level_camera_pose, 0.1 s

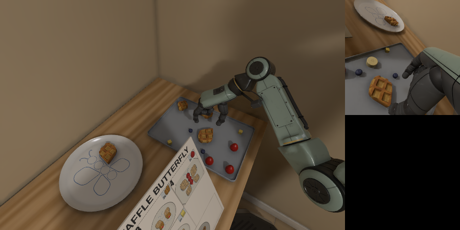R 150 524 446, -1 100 -5, -99 0 14, 44, tips 19 13 149, 19 100 150, 8 52 89, -13 48 79. Base. Camera 593, 1 74 67, 100 -2 0
R538631361499600495401500514044t500500500i500500500m500500500r500500500 B500500500

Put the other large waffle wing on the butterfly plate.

R537631361499600495401500514044i500501500
